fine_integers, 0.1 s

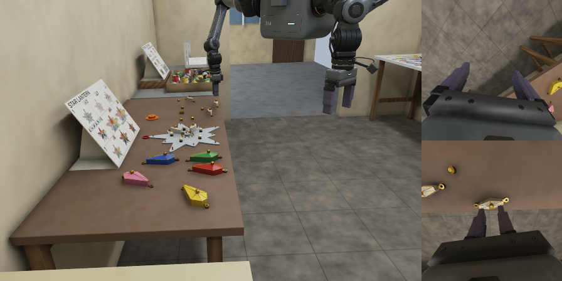R 90 -495 75, 0 0 -100, -45 -90 0, 29. L 300 450 244, 0 0 -100, 100 0 0, 94. Base. Camera 1183 987 545, -53 -75 -39, -81 59 -4
8957,-49492,7539,-30558,7178,-34,2853,30010,45008,24417,22203,22201,45,9400,0,0,0

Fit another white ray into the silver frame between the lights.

9043,-49468,7341,-30558,7179,-36,2853,30008,45009,24419,22203,22201,45,9400,11,16,0
